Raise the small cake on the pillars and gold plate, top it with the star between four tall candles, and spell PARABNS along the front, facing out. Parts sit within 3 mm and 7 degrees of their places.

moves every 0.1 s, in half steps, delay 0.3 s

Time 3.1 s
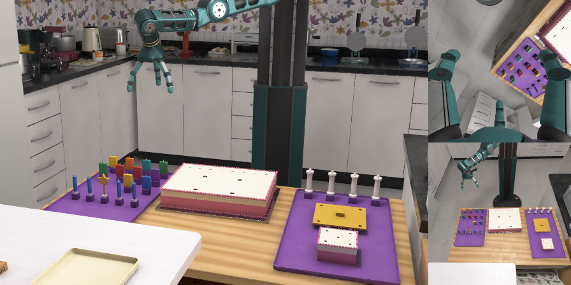C517 R448593707500600500486500401148t500416653i573542653m427542653e500527725

hold
B500500496
B500500487
B500500473
B500500459
R498500504 B500500447
R496500505 B500500438
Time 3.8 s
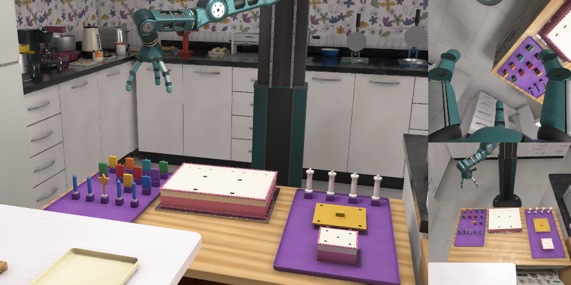C517 R445593711500600500483500401148t500416653i573542653m427542653e498527728

B500500432
B500500427
B500500425
B500500425
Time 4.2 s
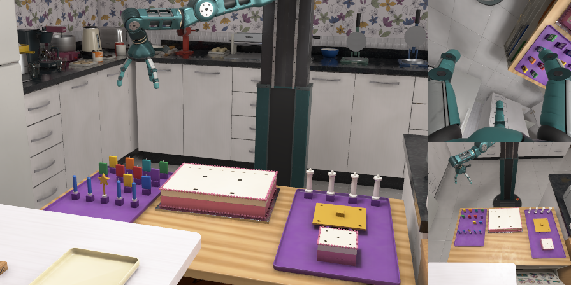C517 R432593736500600500466500406148t500416653i573542653m427542653e488527742

B500500428
B500500432
B500500441
B500500451
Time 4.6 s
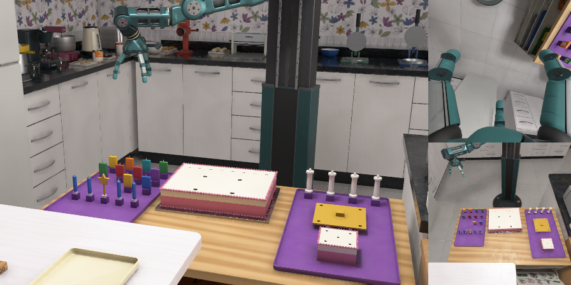C517 R424593768500600500445500416148t500416653i573542653m427542653e479527762

B500500463
B500500475
R502500496 B500500488
R501500494 B505500498
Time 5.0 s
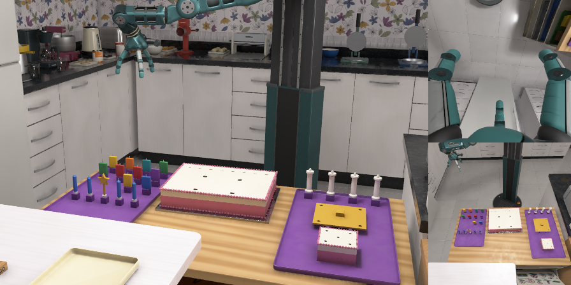C517 R422593790500600500434500425148t500416653i573542653m427542653e476527774

B516500501
B530500501
B542500500
B551500500
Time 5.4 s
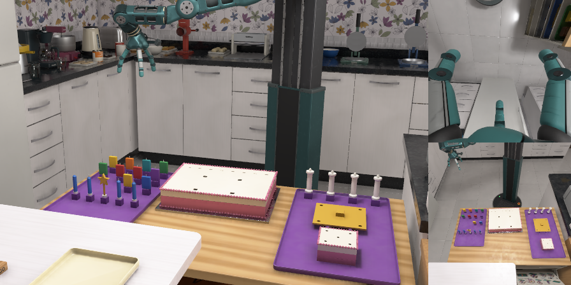C517 R422593794500600500432500427148t500416653i573542653m427542653e475527778

B558500500
B563500500
B564500499
B561500499
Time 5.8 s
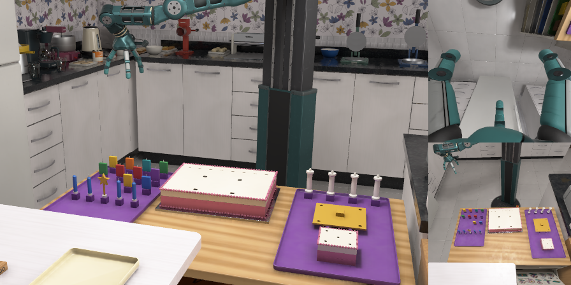C517 R406593777500600500432500427148t500416653i573542653m427542653e460527761

B555500499
B547500500
B537500500
B525500500
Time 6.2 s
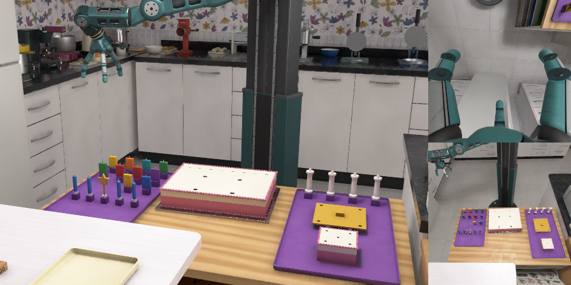C517 R388593757500600500432500427148t500416653i573542653m427542653e441527742

B512500500
B502500505
B499500515
B499500529
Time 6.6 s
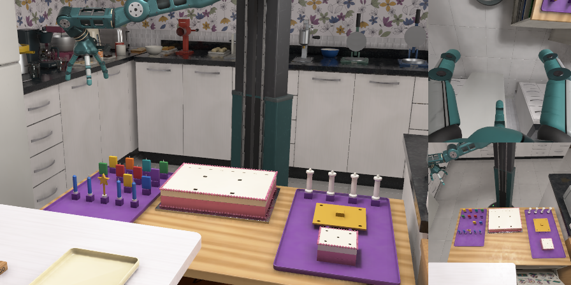C517 R379593748500600500432501427148t500416653i573542653m427542653e433527734

R499500496 B500500541
B500500552
B500500561
R501500494 B500500568
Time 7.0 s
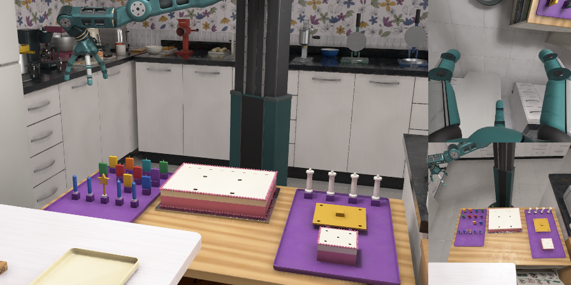C517 R381593739500600500437500422148t500416653i573542653m427542653e435527727

B500500573
B500500575
B500500577
B500500576
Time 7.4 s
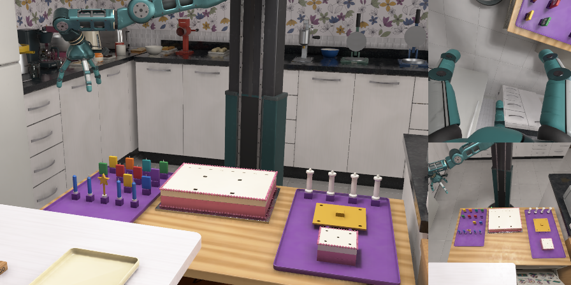C517 R385593708500600500454500411148t500416653i573542653m427542653e440527708

B500500572
B500500566
B500500558
R501498504 B500500549
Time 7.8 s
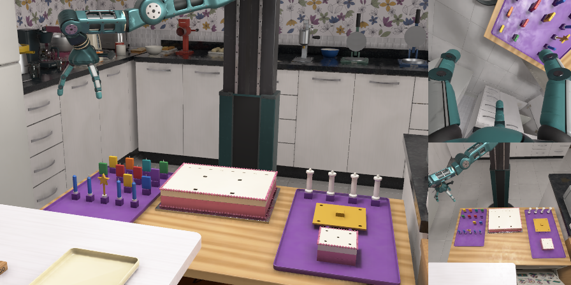C517 R397593676500600500475500403148t500416653i573542653m427542653e451527689

B500500538
B500500526
R496500501 B500500513
R497500502
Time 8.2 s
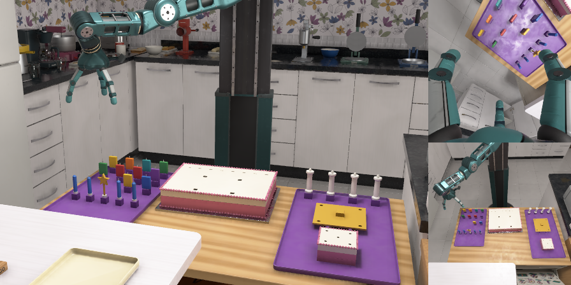C517 R408593659500600500489500401148t500416653i573542653m427542653e459527679

hold
hold
hold
hold
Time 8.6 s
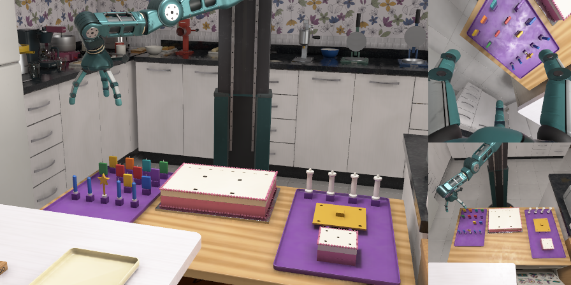C517 R411593655500600500492500400148t500416653i573542653m427542653e462527676

R503500498
R507504490500496500500t500506500i495497500m505497500
R516510475500492500500t500512500i490494500m510494500
R533516454500484500500t500511500i490494500m510494500
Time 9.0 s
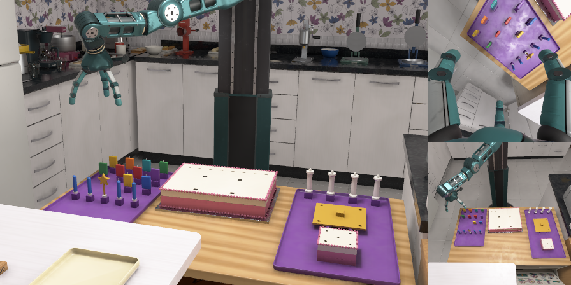C517 R411593655500600500492500400148t500416653i573542653m427542653e462528676

R548524435500476500500t500509500i491495500m509495500
R563530424499472498500t500506500i491495500m509495500
R570530421497470500500t500505500i491495500m509495500
R573530424497468500500t500505500i491495500m509495500
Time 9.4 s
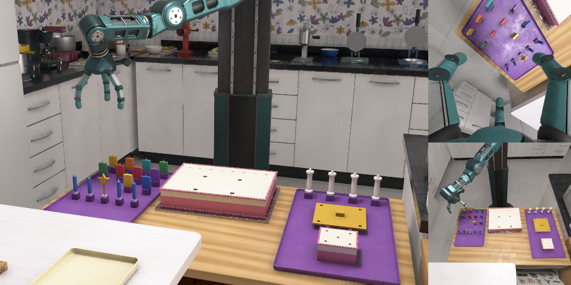C517 R417596646500600500504500400125t500429653i561535653m439535653e467530671

R576530429498468501500t500507500i491495500m509495500
R580528433497468500500t500508500i490494500m510494500
R584530435499470498500t500508500i490494500m510494500
R586530438499470498500t500508500i490494500m510494500
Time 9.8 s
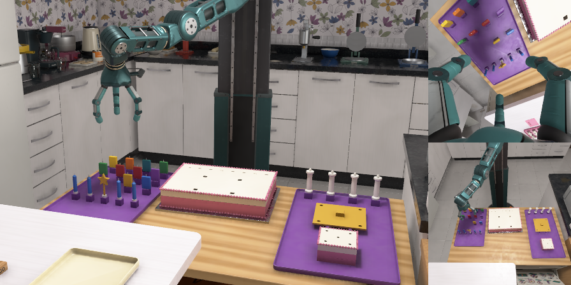C517 R431602631501600499524499403106t500435653i552530653m448530653e476536666

R590528443499468498500t500508500i490494500m510494500
R592528449497468500500t500508500i489494500m511494500
R594528455498468501500t500510500i489494500m511494500
R596528461500468500500t500512500i489493500m511494500
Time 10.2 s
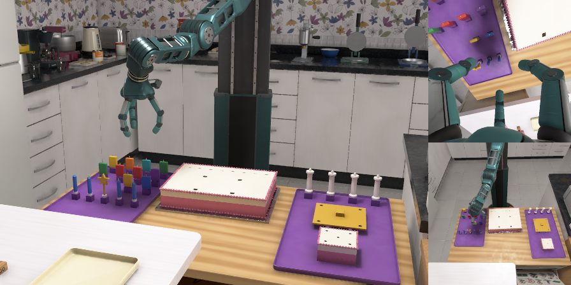C517 R452609616502600498549498413078t500447653i538522653m462522653e492545659

R599528464499468498500t500512500i495497500m505497500
R601528467499466498500t500513499i495497499m505497499
R600528473500466500500t500513499
R603526479500466500500t500508497i487493495m513493495
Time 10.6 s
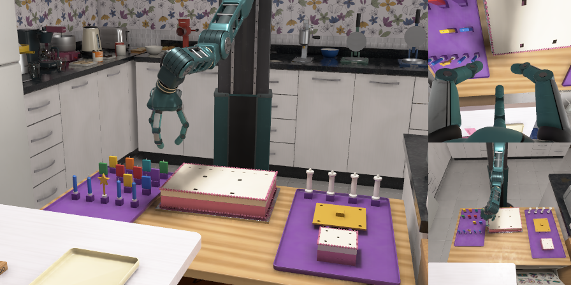C517 R473615607502600498568497427050t500461653i526515653m474515653e505552658

R605526485499466498500t500501500i499499500m501499500
R607526491499466498500t500502500i498499500m502499500
R606526497500466500500t500514496i487492494m513492494
R605526502500466500500t500500501i503502501m497502501
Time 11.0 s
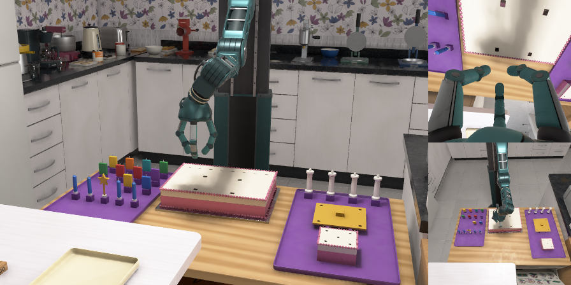C517 R495621602502600499585497447031t500472651i518511650m481511650e519559659

R606524507500466500500t500497502
R605524512499464498500
R603524519499464498500
R604524526500464500500
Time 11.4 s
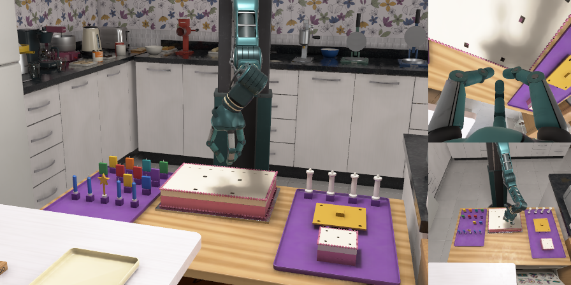C517 R519627603502600499595498470030t500475652i519511651m481511651e531565664

R602522530500464500500
R599522537500462500500
R596522542500462500500
R591520546500464500500
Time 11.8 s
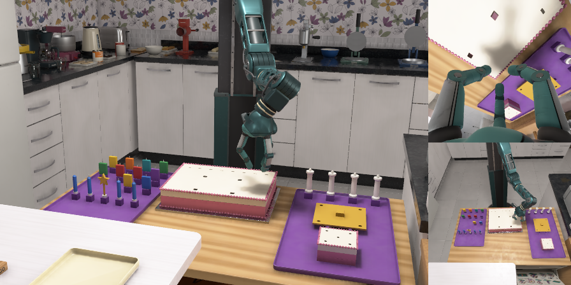C517 R541632608502600500600498497037t500473653i523513652m477513652e542571672

R586518550500464500500
R583518555500462500500
R577518557500464500500
R565514551500468500500
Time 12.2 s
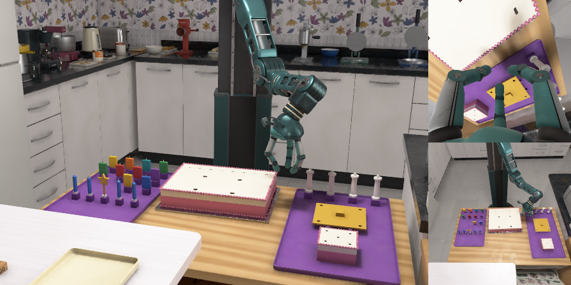C517 R561636618501600500597499525037t500473653i523513652m477513652e549576682

R551510544500474500500
R534508532500482500500
R517506519500490500500
R508502507500494500500
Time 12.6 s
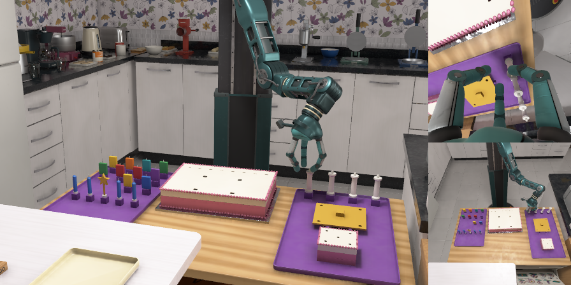C517 R575639629500600500588500548037t500473653i523513652m477513652e552580692

R502500503
hold
R500500500
hold
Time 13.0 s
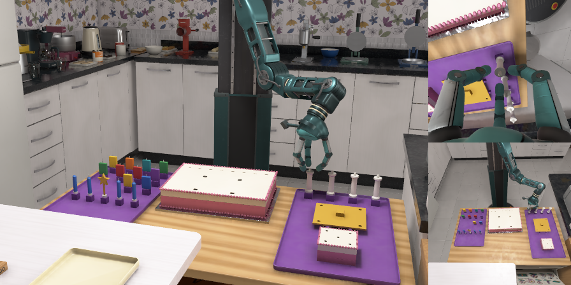C517 R578640632500600500585500553037t500473653i523513652m477513652e553581694

hold
R500526500t500506500i496497500m504498500
R500548500500502500500t500512500i491495500m509495500
R500542500i490494500m510494500
R500524500t500508496i490494495m511494495
R500512500t500502500i499499500m501499500
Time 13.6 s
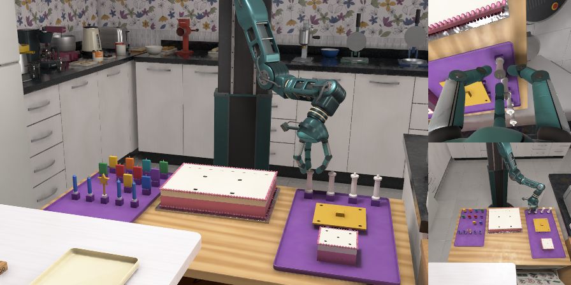C517 R578645632500600500585500552028t500479653i520511652m480512652e553581693

Rt500503499i497498499m503498499
Rt500512495i485492493m514492493
Rt500522487i472484480m527484480
Rt500524485i471483477m529483477
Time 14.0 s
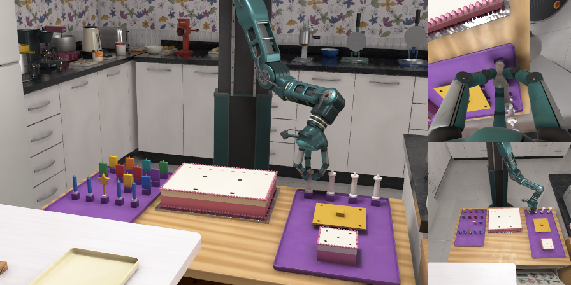C517 R578648632500600500586500552015t500485652i514508651m486508651e553580693

R500496500t500520488i475486482m525486482
R500478500t500517490i478487484m523487484
R497456500t500516491i479488486m521488486
R481438495500502500500t500515492i480489487m520488487
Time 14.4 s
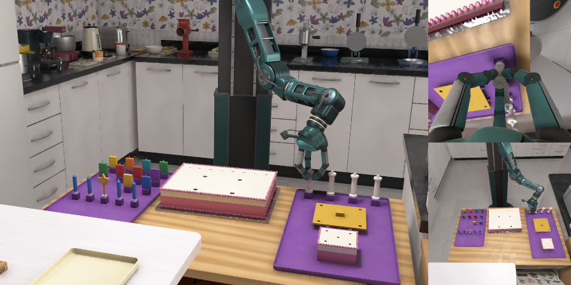C517 R578648632500600500586500552009t500488651i511506651m488507651e553580693

R459430489500508500500i481489488m519489488
R434440483500516500500t500514492i482490488
R412456477500522500500m518490489
R399470474500526500500t500513493i483490489
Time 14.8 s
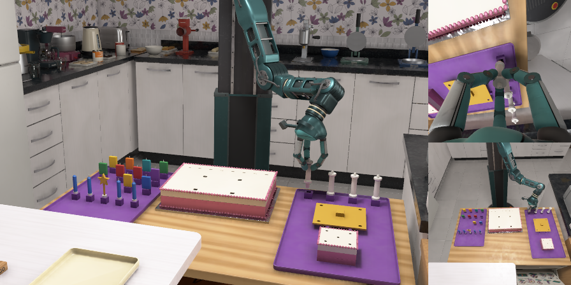C517 R574636631500600500587500550010t500487651i511507651m488507651e551581694

R396482474500528500500
R396490474501528502500
R395494475501528502500m517490489
R394496473500528500500
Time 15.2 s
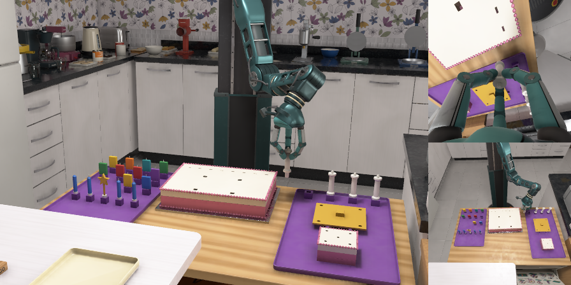C517 R553629626501600500595499533010t500487651i511507651m488507651e543582691

R395496472500526500500i484491490
R395496472500526500500
R394498473500528500500
R395496472498528501500
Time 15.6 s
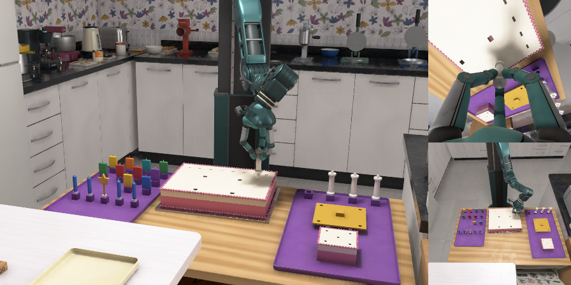C517 R533628621501600500599499515010t500487651i511507651m488507651e538581688

R396496474500528503500
R398498475501526502500
R403500476500520500500
R419506480498514501500
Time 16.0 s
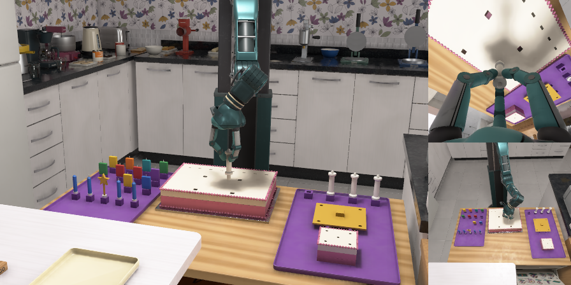C517 R508627614501600500600499492010t500487651i511507651m488507651e527576678

R439514484
R468518492
R490516497
R500510500500502500500
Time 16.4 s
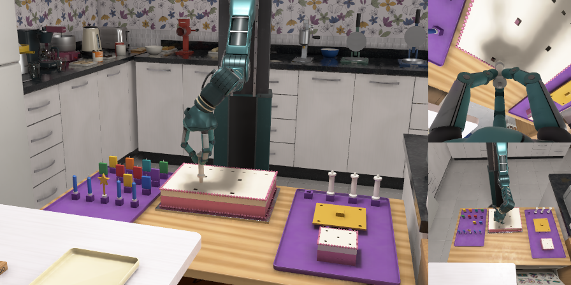C517 R491628610502600500598498481010t500487651i511507651m488507651e520571672

hold
R500502500
hold
hold
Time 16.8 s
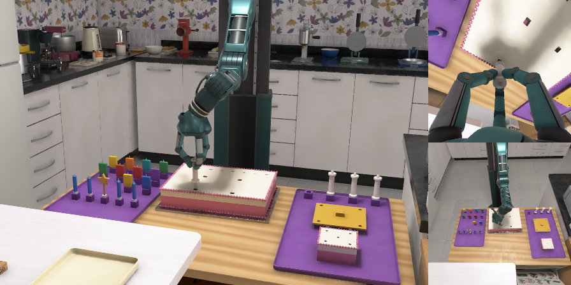C517 R489631609502600500598498480010t500487651i511507651m488507651e518569670

hold
hold
R503500500500500503500
R502502499
R502510499500500503500
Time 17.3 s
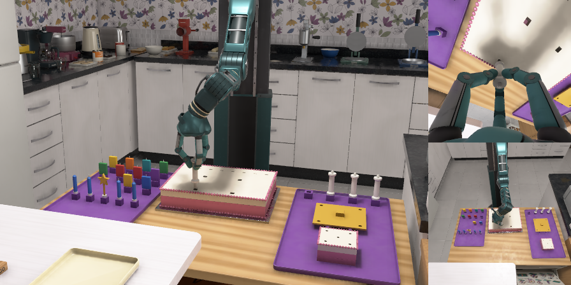C517 R488632609502600500598498480010t500487651i511507651m488507651e518569670

R500516500
R500514500
hold
hold
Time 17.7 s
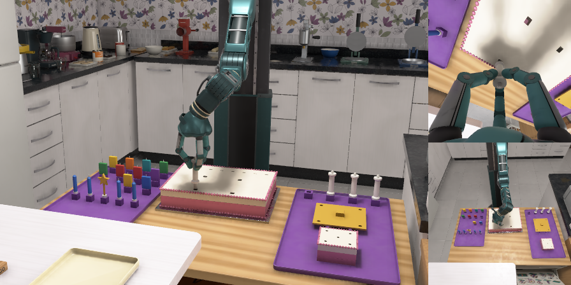C517 R489633609500600500598500480010t500487651i511507651m488507651e518569670

hold
R501510502
R501522502t500512494i483492490
R500522500
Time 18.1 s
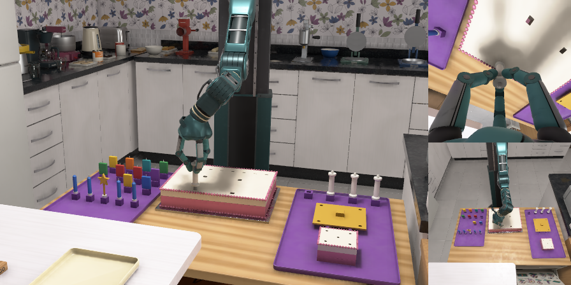C517 R489634609500600500598500480010t500487651i511507651m488507651e518569670

R499514498
R500508500
Ri484492490m516491490
Ri484492490
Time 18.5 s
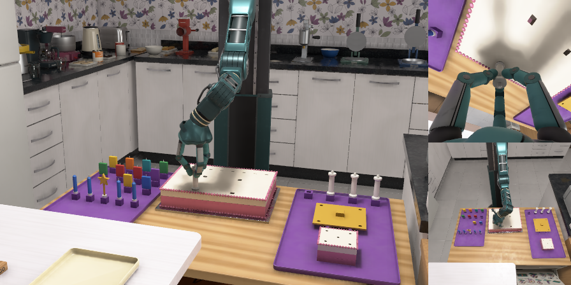C517 R489638608499600500598500480010t500487651i512507651m488507651e518569669

Ri484492490
Rt500509495i487494493m512493493
Rt500503499i495498498m504497498
Rt500499500i501500500m499500500
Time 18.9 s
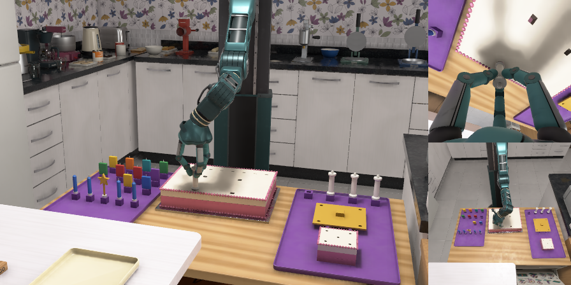C517 R489638608499600499598500480010t500487651i512507651m488507651e518569669

Rt500499500
Rt500498500i501501500m499501500
Rt500498500i502501500m498501500
Rt500493500i505503500m495503500
Rt500490501i509505501m491505501
Rm493504501
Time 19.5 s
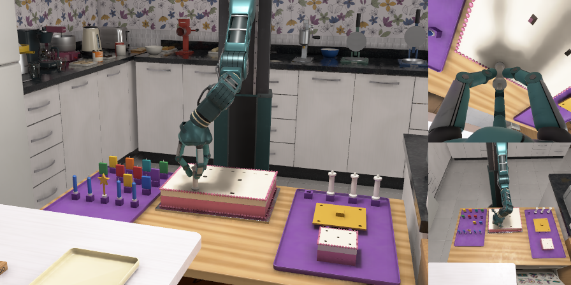C517 R489639609500600500598500480015t500485652i513508651m486508651e518569669

hold
Rt500498500
hold
R500496500t500499500
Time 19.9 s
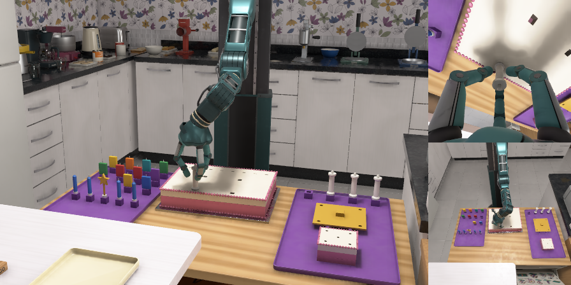C517 R489639609500600500598500480033t500475652i521512652m478513652e518569669

R500480500
R500464500i501500500
R501458502
R504458502
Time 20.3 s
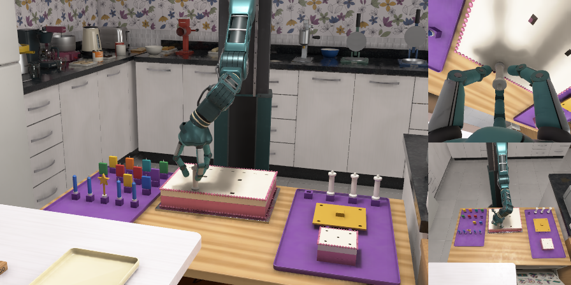C517 R489638609500600500598500480036t500474652i522513652m478513652e518569669

R521458504500496500500
R546462507500494500500
R577480514500486500500
R596496517500478500500
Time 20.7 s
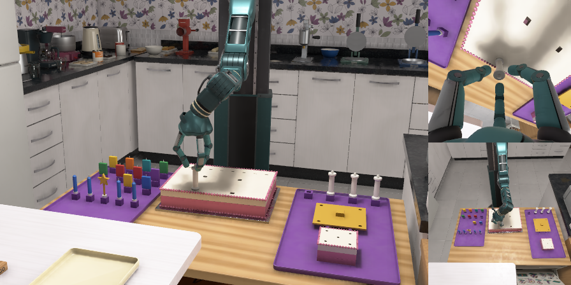C517 R489629609499600499598500480036t500473652i523513652m478513652e519571671

R606508519503470500500
R607512518503466500500
R607516518502466499500
R606516519500466497500
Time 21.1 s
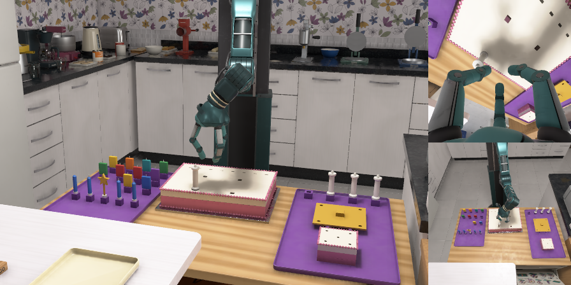C517 R507625612499600499600501493036t500473652i523513652m478513652e528576678

R606514519499466498500
R607514518500466500500
R607516518502466499500
R607516518502468499500
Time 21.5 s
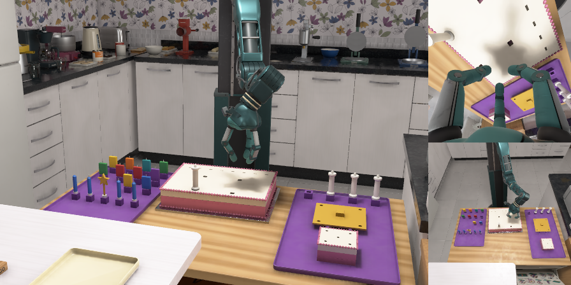C517 R527628616499600500599501516036t500473652i523513652m478513652e535579683

R606514519499468498500
R605514518499466498500
R606514519502466499500
R606514519502466499500
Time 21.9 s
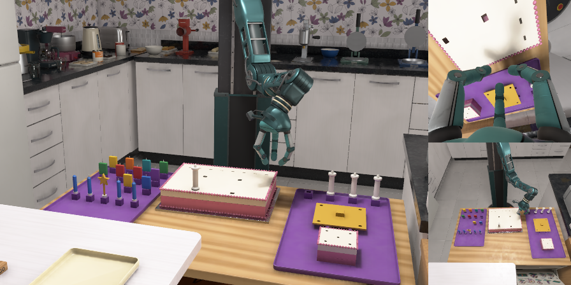C517 R550631620499600500592501540036t500473652i523513652m478513652e543581688

R605514518499468498500
R599516517499474498500
R584516514502482499500
R566518510502490499500
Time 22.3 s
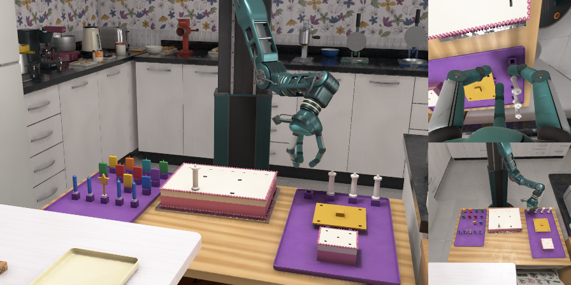C517 R573634624499600500579501562036t500473652i523513652m478513652e552580690

R540516507499496498500
R518514504
R505510504
hold
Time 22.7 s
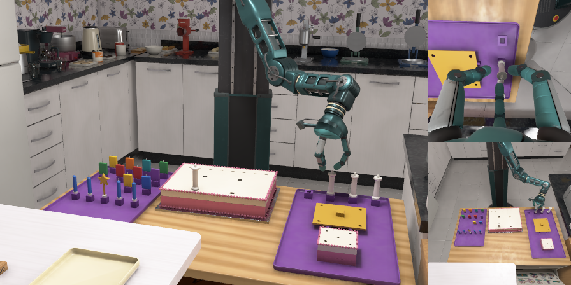C517 R593639628499600500569501573036t500473652i523513652m478513652e562575689

hold
R499500498
hold
hold
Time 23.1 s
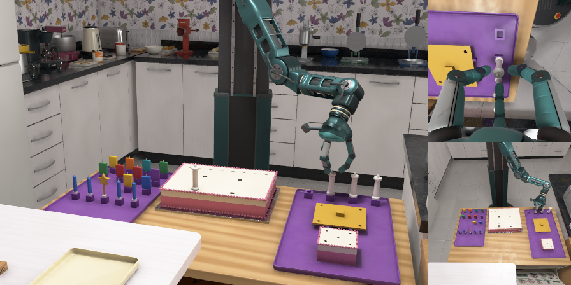C517 R594640628500600499569501573036t500473652i523513652m478513652e562575689

R500500500
hold
R500504500t500503500i498499500m502499500
R500522497502500499500t500508500i493496500m507496500
R499542496t500511500i490494500m510494500
R500540497t500504498i495497498m505497498
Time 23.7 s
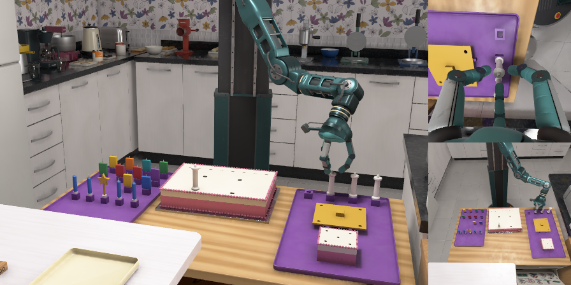C517 R594640628500600500569501573036t500474652i523513652m478513652e562575689

R502524499t500514493i482490490m518490490
R500510500t500503500i497498500m502499500
Rt500508497i490494495m510494495
Rt500519489i476486483m524486483
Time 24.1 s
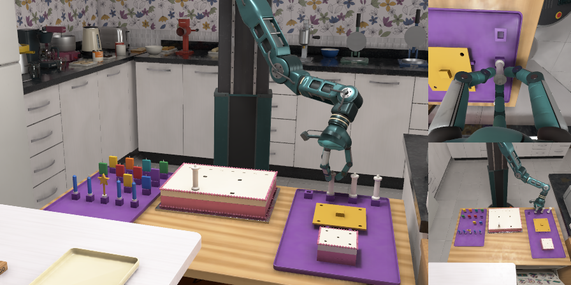C517 R594647628500600500569500573018t500483652i515509652m485509652e563574688

Rt500528480i466480469m534481469
Rt500526483i468482473m531482473
R500498500i469482474m530483474
R500480500
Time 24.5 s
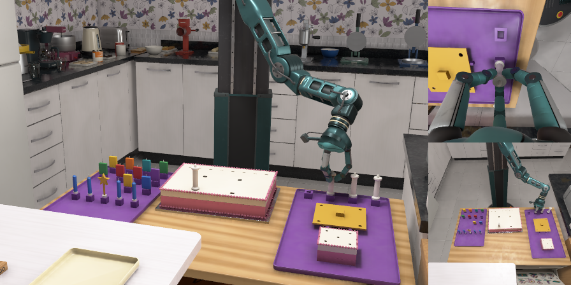C517 R594648628500600500569500573010t500486650i511507650m489506650e563573687

R497458500
R481444502500502500500
R462440504500506500500
R436448506500512500500
